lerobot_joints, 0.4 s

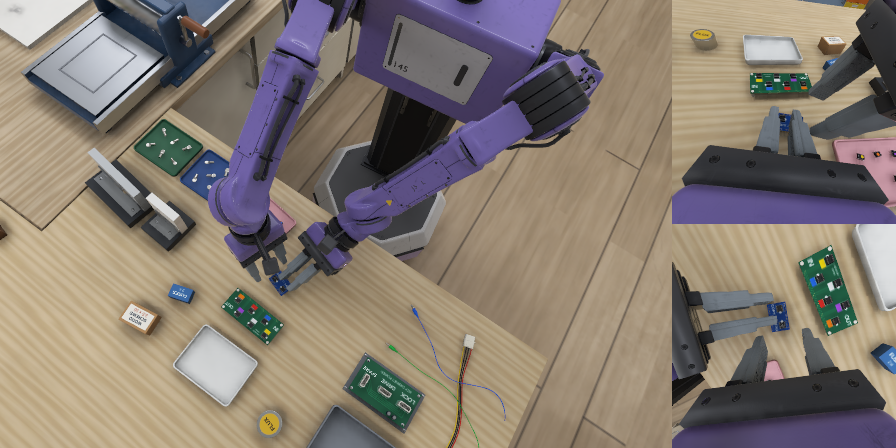R joints 133 -14 -2 75 47 -60 123, 619 -107 56, 12 25 -96, 91 -42 1, 50. L joints 130 -10 29 97 14 30 140, 622 -55 43, 76 -37 -53, -43 -90 0, 17. Torso joints 684. Camera 802 54 889, -36 -9 -93, -45 89 9
{"right_j1.pos": 133.2, "right_j2.pos": -14.1, "right_j3.pos": -1.8, "right_j4.pos": 75.5, "right_j5.pos": 47.5, "right_j6.pos": -60.0, "right_j7.pos": 122.5, "right_grip.pos": 53, "left_j1.pos": 130.2, "left_j2.pos": -10.0, "left_j3.pos": 29.3, "left_j4.pos": 96.7, "left_j5.pos": 13.9, "left_j6.pos": 30.1, "left_j7.pos": 139.9, "left_grip.pos": 18, "t1.pos": 684.0}

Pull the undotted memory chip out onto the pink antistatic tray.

{"right_j1.pos": 132.5, "right_j2.pos": -12.9, "right_j3.pos": 0.0, "right_j4.pos": 75.7, "right_j5.pos": 44.2, "right_j6.pos": -57.9, "right_j7.pos": 123.5, "right_grip.pos": 53, "left_j1.pos": 124.8, "left_j2.pos": -9.6, "left_j3.pos": 30.1, "left_j4.pos": 91.5, "left_j5.pos": 15.0, "left_j6.pos": 30.2, "left_j7.pos": 135.4, "left_grip.pos": 18, "t1.pos": 684.2}
